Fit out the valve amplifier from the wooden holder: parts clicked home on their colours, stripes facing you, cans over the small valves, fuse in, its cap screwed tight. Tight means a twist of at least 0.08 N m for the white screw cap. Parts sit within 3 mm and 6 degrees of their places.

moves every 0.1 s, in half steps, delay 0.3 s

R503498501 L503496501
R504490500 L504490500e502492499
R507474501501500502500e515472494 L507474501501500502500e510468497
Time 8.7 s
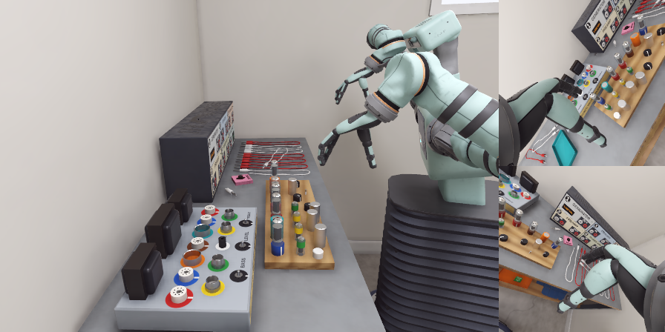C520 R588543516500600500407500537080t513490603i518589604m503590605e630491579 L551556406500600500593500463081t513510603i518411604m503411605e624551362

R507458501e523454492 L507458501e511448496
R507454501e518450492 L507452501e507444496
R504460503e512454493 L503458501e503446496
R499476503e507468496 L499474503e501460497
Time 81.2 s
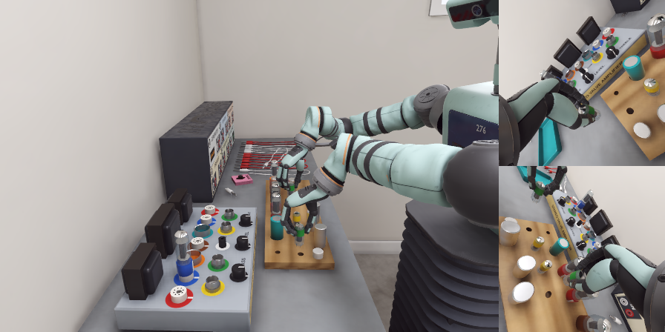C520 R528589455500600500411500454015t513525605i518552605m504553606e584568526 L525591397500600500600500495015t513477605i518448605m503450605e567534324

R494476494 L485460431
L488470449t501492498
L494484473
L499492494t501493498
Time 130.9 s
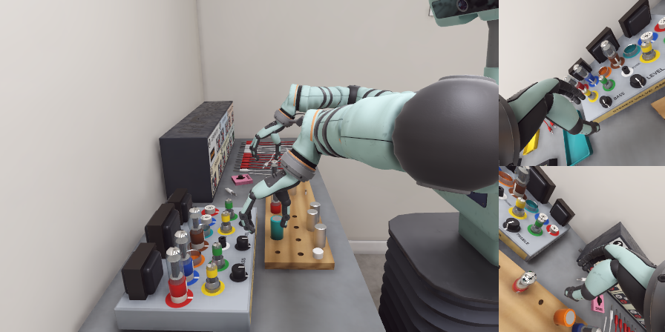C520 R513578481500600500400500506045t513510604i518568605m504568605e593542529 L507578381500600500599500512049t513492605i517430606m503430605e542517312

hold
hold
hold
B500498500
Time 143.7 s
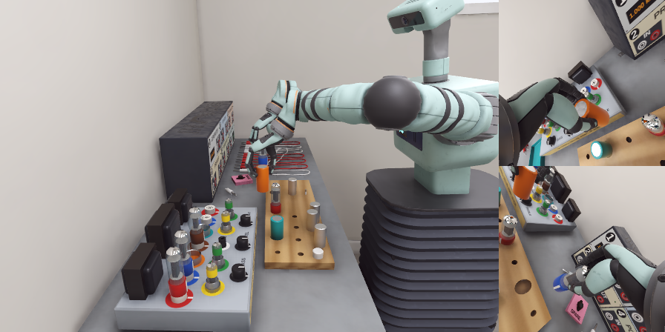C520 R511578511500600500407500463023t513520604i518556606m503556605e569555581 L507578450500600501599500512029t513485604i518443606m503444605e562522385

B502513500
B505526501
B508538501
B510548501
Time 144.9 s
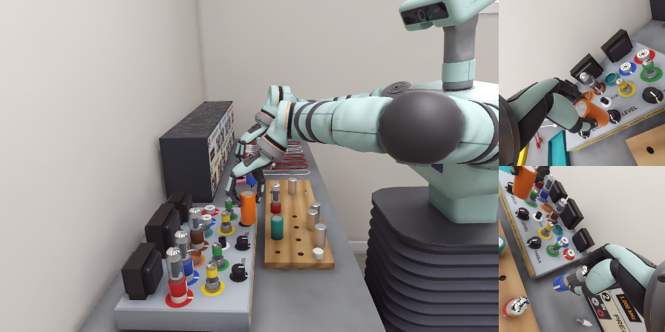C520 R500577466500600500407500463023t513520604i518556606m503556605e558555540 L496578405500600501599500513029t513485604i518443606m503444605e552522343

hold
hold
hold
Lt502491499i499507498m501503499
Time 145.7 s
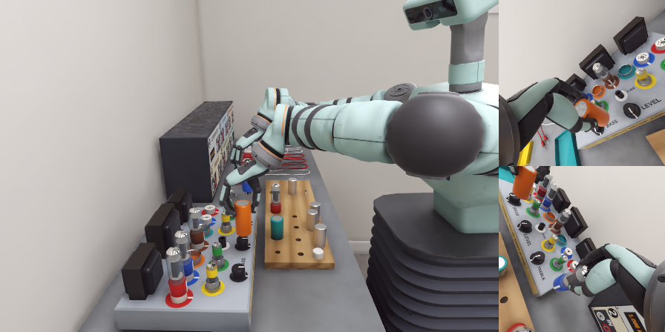C520 R497578457500600499407499463023t513520604i518556606m503556605e555555527 L494577396500600500599500513029t514485605i518443606m504444605e549522330

hold
R502492499 L498496501
R494476494 L479498500
R482462487 L455500502
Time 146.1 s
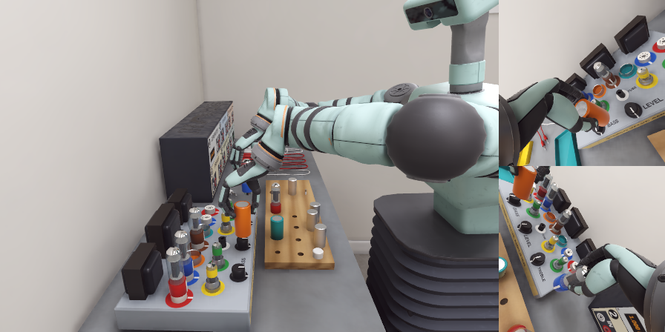C520 R497578457500600499407500463023t513520604i518556606m503556605e555555527 L494578395500600501599500513029t514485605i518443605m504444605e549522330

R458464473500502500500 L434500505
R437476460 L419502506502500499500
R426488454498502501500 L413504507t499491499i499506499m500502500
R424496453498502501500 L417506507500502500500
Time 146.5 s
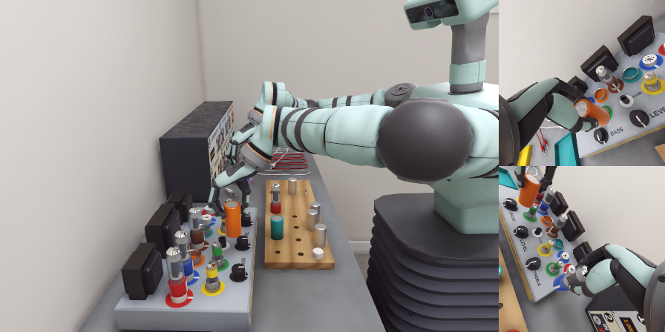C520 R494572455500600500407500463023t513520604i518556606m503556605e553552525 L487578396500600500599500513029t514485605i518443605m504444605e548524333

R426502454498502501500 L439522506
R436512458 L465538503501500502500
R458530470499502503500 L485542502
R481544486 L497536499
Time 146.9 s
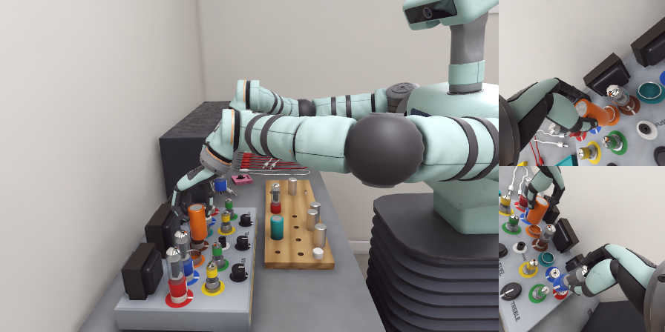C520 R477571444501600499407501464023t513520604i518556606m503556605e546549509 L468580397502600501599498512029t513485605i517443606m504444606e542529342

R493546495 L504520503
R500540500
R504522503
hold
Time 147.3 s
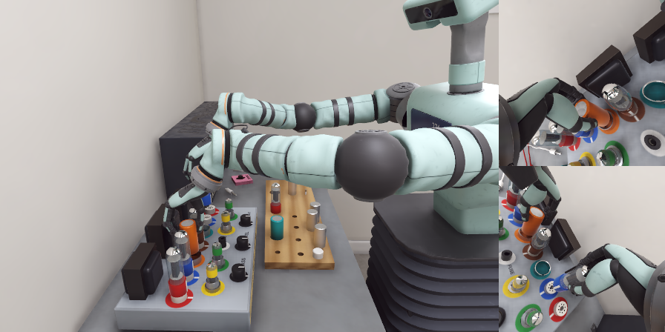C520 R468579439501600498406501465023t513520604i518556606m503556605e543550497 L465589397501600501599498512029t513485605i517443606m504444606e540535346

hold
hold
R503504501500502500500t501512497i500490497m500496499 L505500497499500503500t501486497i500509497m500504498
R504514500500504500500t502516496i499488496m500495499 L505504497497500504500t501483496i500511496m500505498
R504516500 L503508498
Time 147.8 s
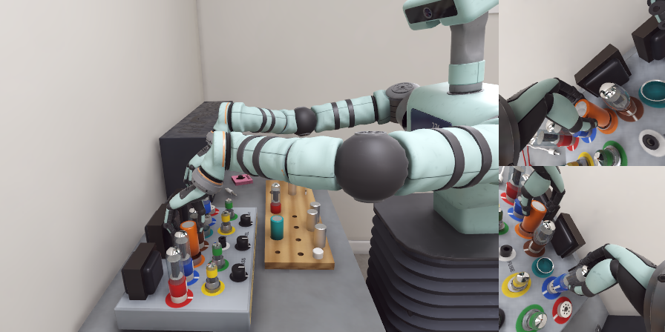C520 R468584439501600498406500465023t513520604i518556606m503556605e544554497 L465590397501600501599499512029t513485605i517443606m504444606e540536346

R503514501t502516496m501495499 L504510500t501481496i500513496m500507498
R504512503 L503508501
hold
hold
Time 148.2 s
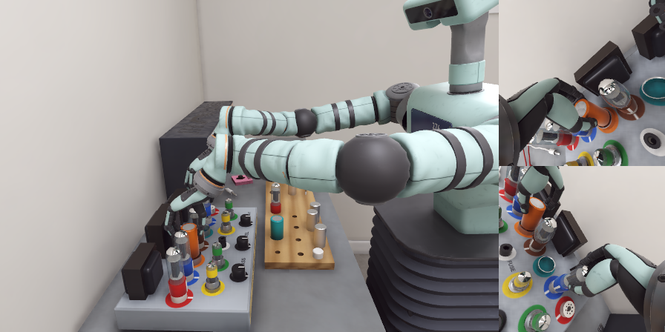C520 R468586439501600498406500467022t513521604i517556605m503555605e544555497 L465591397500600500599500512028t513484604i517443605m504444605e540536345

hold
R503508501t503524492i500484495m500493498
R503514501t503527490i500483494m500492497
R501520502i500482494
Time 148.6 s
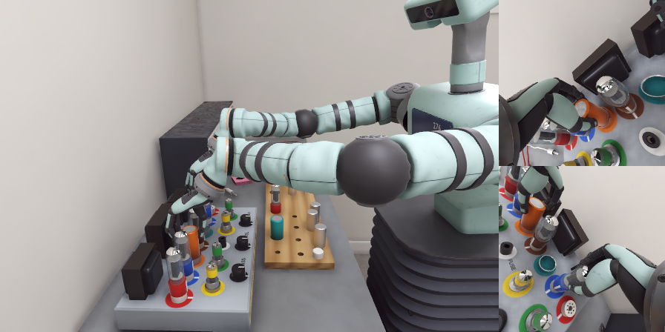C520 R468587439500600498406500467022t513520604i517555605m504555605e544556497 L465592397500600500599500512028t513484605i518444605m503445605e540537346

R501526502
R501526502m500491497
R501520502
R501520502
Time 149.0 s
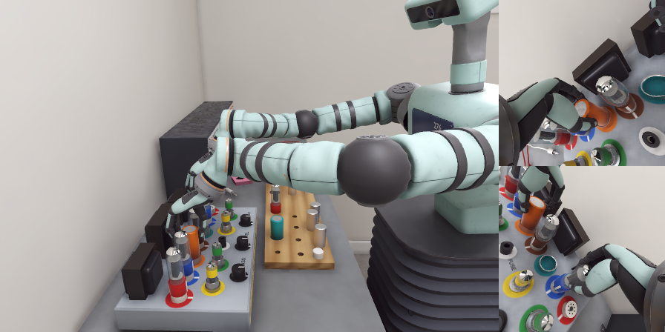C520 R468588439500600498406499467021t512522604i519555605m503556605e544556497 L465592397499600500599501512028t513484605i518444605m503445605e540537346

R501518502
R501508502
R501498502
R501498502
R501498502
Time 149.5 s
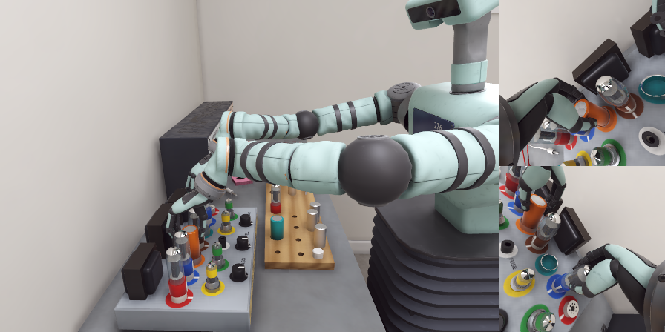C520 R469589439500600498406499467020t512522604i520554605m503555605e544557497 L465592397499600500599501512028t513484605i518444605m503445605e540537346

hold
hold
Lt500490498i499506498m500503499
Lt499500500i500501500m500501500
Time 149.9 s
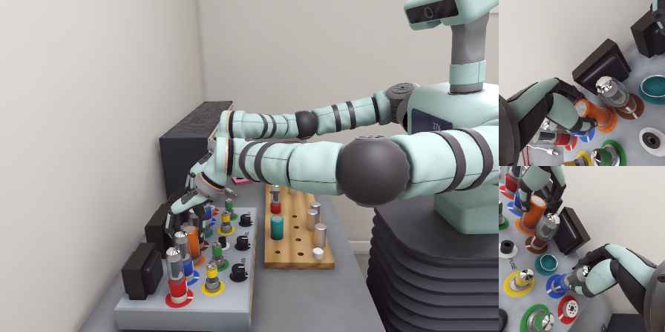C520 R468589439501600498406500467021t512521604i520554605m503555605e544557497 L465593397500600500599500512028t513484605i518444605m503445605e540537346

Lt500501500i500499500m500499500
Lt500501500i500498500m500498500
Lt500501500i500498500m500497500
Lt500502500i500497500m500497500
Lt500506500i500491500m500490500
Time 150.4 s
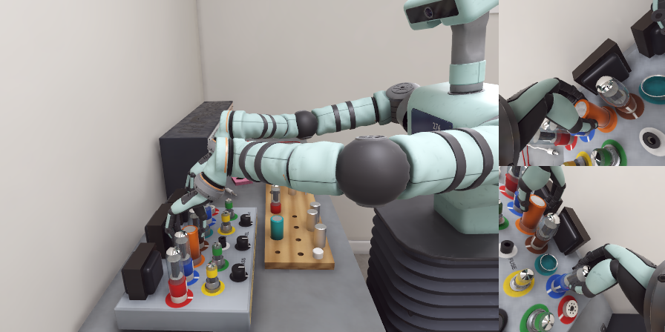C520 R468589439501600498406500467021t512521604i520554605m503555605e544557497 L465593397500600500599500512031t513487605i518442605m503444605e540537345

Lt500504500i500492500
Lt500501500
Lt500498500
L503488501
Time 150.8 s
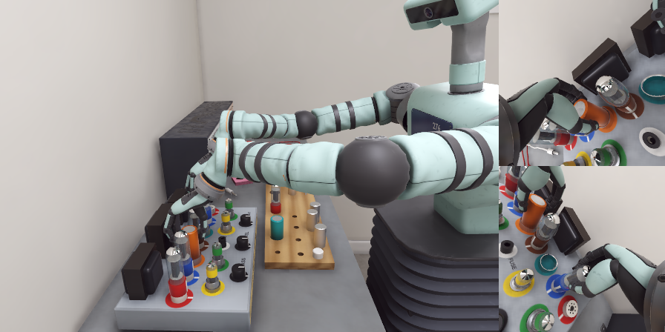C520 R468589439501600498406500467021t512521604i520554605m503555605e544557497 L465593397500600500599500512041t513490605i518436605m503437606e540537345

L503470501
L505460502
L508462502
L508474502
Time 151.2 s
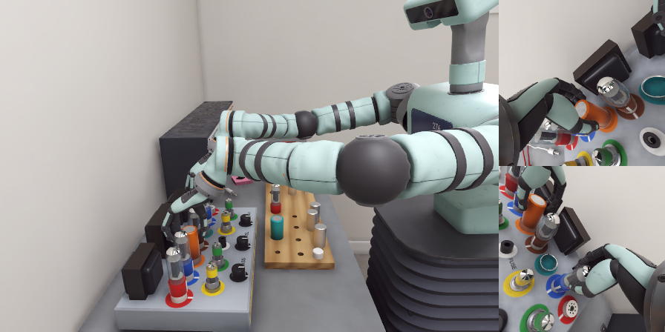C520 R468589439501600498406500467021t512521604i520554605m503555605e544557497 L465591397500600500599500512044t513489605i518433605m503433606e540537345

L505488502
hold
hold
Lt500494500i500506500m500506500
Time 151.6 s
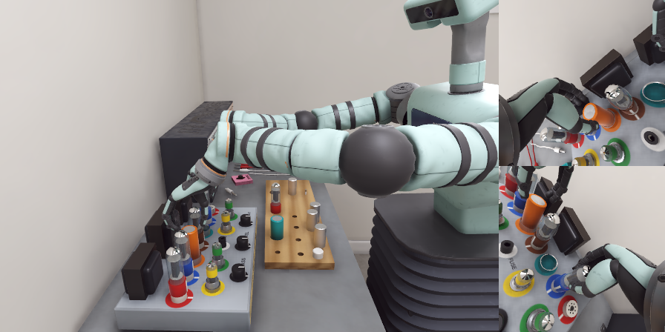C520 R468589439501600498406500467021t512521604i520554605m503555605e544556497 L466585397499600500599500512044t513489605i518433605m503433606e541533344

Lt500488500i500511500m500512500
Lt500488500i500512500m500512500
Lt500488500i500512500m500513500
Lt500493500i500505500m500506500
Li500506500m500505500
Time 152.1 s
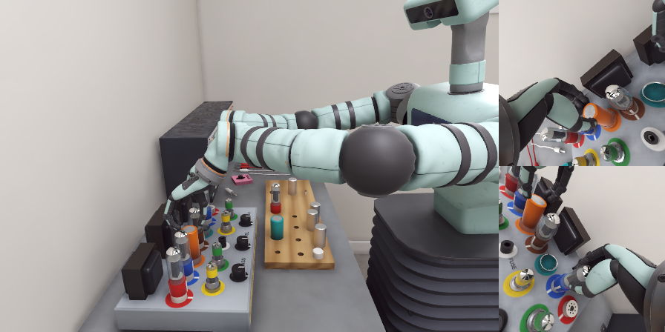C520 R468589439501600498406500467021t512521604i520554605m503555605e544556497 L466585397500600500599500512029t513482605i518440605m503440606e541533344

Lt500499499i500502499m500502499
Lt500491497i499507498m500505498
L503502501t500498500i500501500m500501500
L503510501t500494498i500504499m500502499
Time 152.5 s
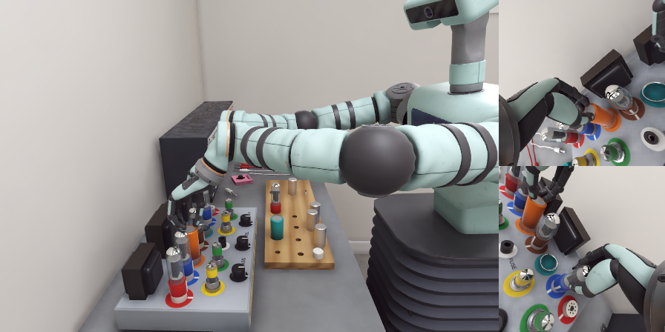C520 R468589439501600498406500467021t512521604i520554605m503555605e544556497 L466585397500600500599500512012t513473605i518449606m503450606e541533344

L501520502t501486495i500509497m501505498e498508505
L502534499t500502501i500499501m500499501
L502536499t499504502i500498501m500499501
L503530498t500500501i500501500m500499501
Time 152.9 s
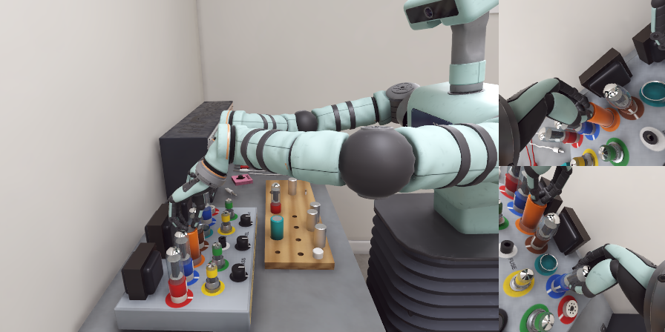C520 R468589439501600498406500467021t512521604i520554605m503555605e544556497 L466586397499600500599501512002t513467603i518453604m503452604e541534344

L501524497t500498500i500503499
L500512496t500499500i500501499
L500506496t499502501i499500500m500498501
Lt499503501i500499500
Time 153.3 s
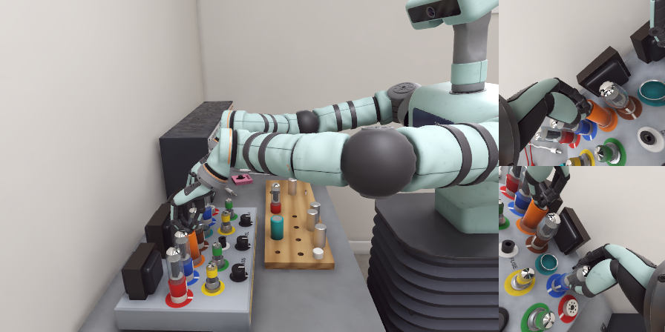C520 R469589439500600498406500467021t512522604i520555605m503555605e544557497 L467588398498600501599501512000t514463602i518455604m504455603e540534345

Lt499504502i500499501
Lt499504502m500498501
Lt499505502
L502502499i500499500
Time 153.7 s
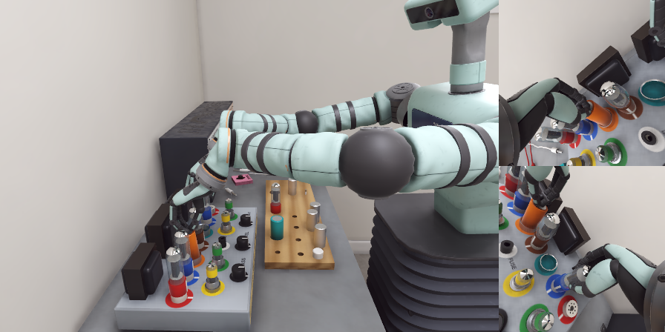C520 R468589439500600498406500467021t512522604i520555605m503555605e544557497 L466588397499600501599501512000t514464602i518454605m504454604e540534345

L502496499i500498500
L502502499m500499500
L503522501t498507502i500498501m500498501
L504532500t498507502
Lt498509502
L499518498t498508502
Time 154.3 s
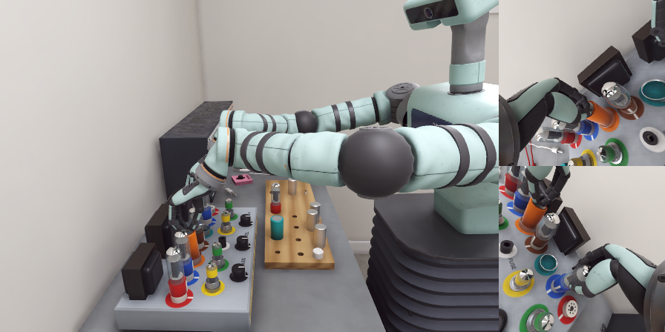C520 R468589439501600498406500467021t512522604i520554605m503555605e544556497 L466588397500600500599500512001t514465603i518452605m504452605e540534345

L499506498t498508502i500497501
L499500498t498508502i500496501m499497501
Lt497508502i500496501
Li500497500
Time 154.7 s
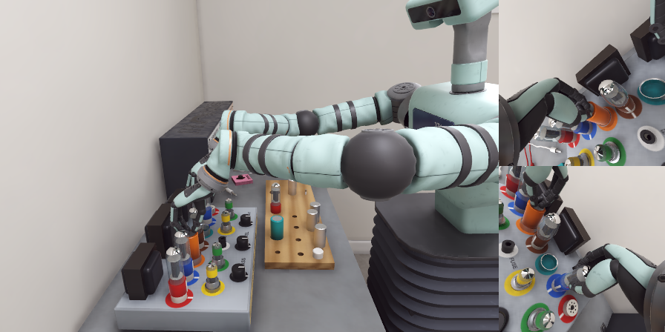C520 R469589439500600498406500467021t512522604i520555605m503555605e544557497 L467589397499600501599501512002t514468603i518454605m504453605e540535345

Li500497500
Lt497506501i500499500
R503500501t501513496i498492497m501495498 Li500501500m500501500
Rt501500500i500499500m500499500
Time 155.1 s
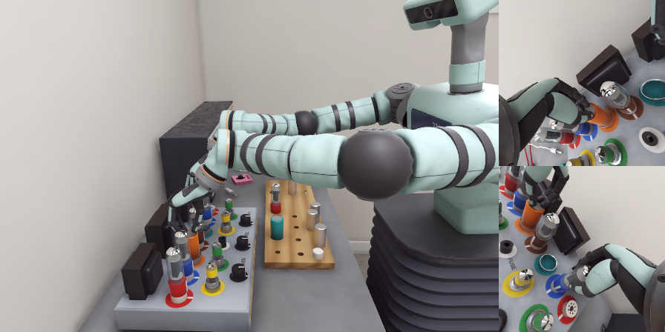C520 R468589439501600498406500467021t512522604i520554605m503555605e544556497 L466589397500600500599500512008t513471605i518450605m503450605e540535345

Rt500499500i500501500m500501500
Rt500499500i501501500m500502500 Li500501500
Rt500499500i500502500m500502500 Lt498504501
Rt500498500i500503500m500503500
Rt500493500i499509500m500507500
Rt501494500i499507500 Lt498503500
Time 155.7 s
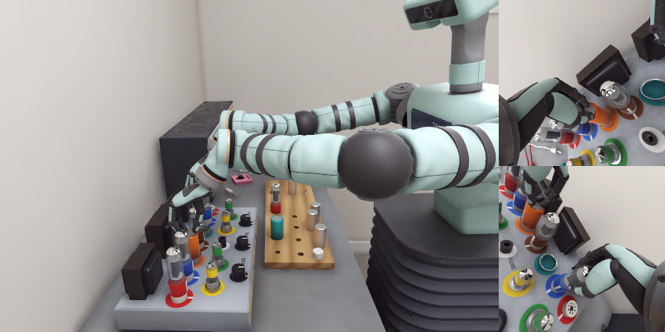C520 R468589439501600498406500467025t512519604i520556606m503557605e544557497 L466588397499600500599500512009t512472605i518450605m503451605e540535345

Rt501497500i498505500 Lt498502500
Ri499501500
R503480501 L504488500t501503500i500494500m501494500
R503452501 L508466502t502507500i500487500m501487500
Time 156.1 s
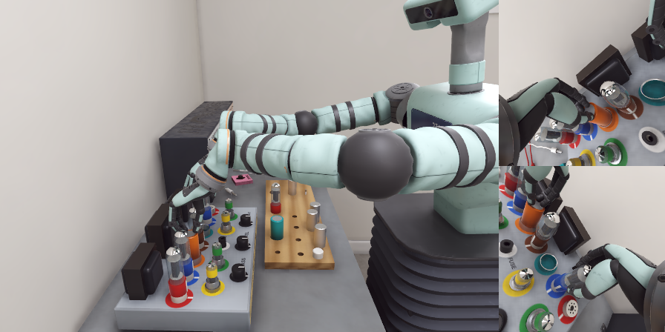C520 R468589439501600498406500467036t512514604i519564606m503563605e544557497 L466588397500600500599500512009t512473605i518451605m503451605e540534345

R513430507500502500500t500496500i500504500m500504500 L528454510500504500500t502512500i500483500m501483500
R528420521500506500500 L560460517500508500500t501515499i500484500m500484500
R548440542500510500500 L581472526500510500500
R570474560500516500500 L590482530500510500500e511476483
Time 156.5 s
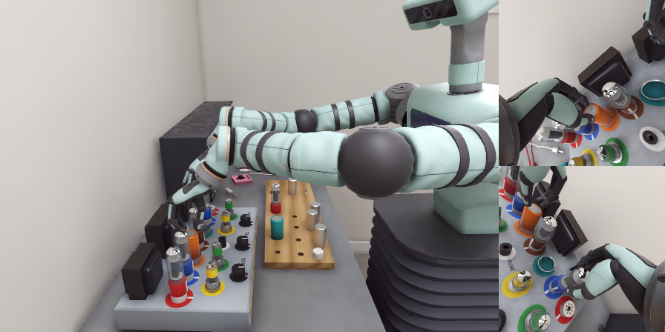C520 R468585439501600498406500467038t513514604i518565606m503564605e544554497 L466586397500600500599500512019t512477605i518446605m504445605e541533344

R581500572502518499500 L591490532499510498500e512474484
R584510577502520499500 L590492530499512498500t500501500
R583510575501520497500 L589490528499512498500
R584510573501520497500 L589492528499510498500
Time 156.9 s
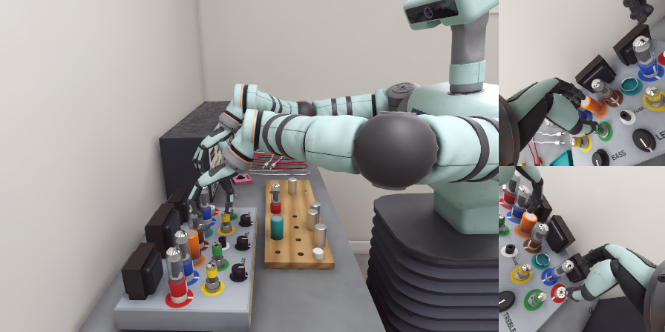C520 R478573447500600498403499475046t513510604i518568606m503568605e546551509 L482580402499600501600501506048t513491604i518430605m504430605e544527338

R585508572501520497500 L577492524499510498500
R584508573501520497500 L560494517501508497500
R575508566503518498500 L539494513
R559506552503514498500
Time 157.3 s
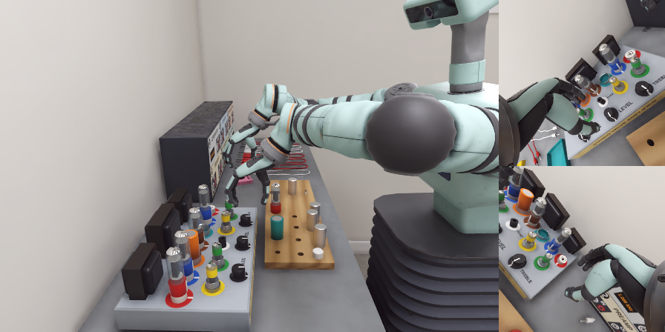C520 R496575464499600499401499489046t512510604i518568606m503568605e556552529 L501578408499600500600501497050t513492604i518430605m504430605e546522336

R538504532501508497500
R516500512
hold
R502498499
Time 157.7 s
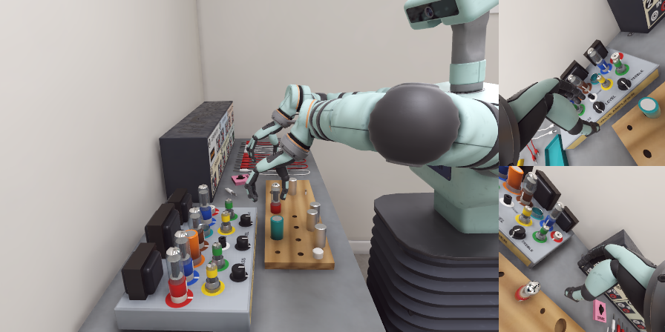C520 R511577478499600500400499502046t512510604i518568606m503568605e567549543 L510577411499600500600501494050t513492604i518430605m504430605e546520337

hold
B497504500
B489513500
B481524499
